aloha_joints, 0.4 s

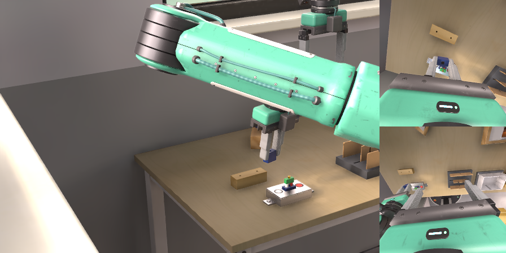R joints 107 24 -89 93 -74 97 -110, 572 -57 276, 0 0 -100, 0 -100 0, 110. L joints 112 38 -118 120 88 -69 -94, 519 156 103, 17 3 -98, 11 -99 -1, 28. Torso joints 511. Camera -369 907 597, 80 -48 -34, -53 -85 -5
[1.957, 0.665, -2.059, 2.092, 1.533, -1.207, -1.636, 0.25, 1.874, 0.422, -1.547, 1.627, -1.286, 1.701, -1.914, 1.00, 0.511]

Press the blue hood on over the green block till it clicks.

[1.968, 0.669, -2.062, 2.222, 1.498, -1.176, -1.693, 0.16, 1.875, 0.421, -1.546, 1.625, -1.285, 1.702, -1.915, 1.00, 0.510]
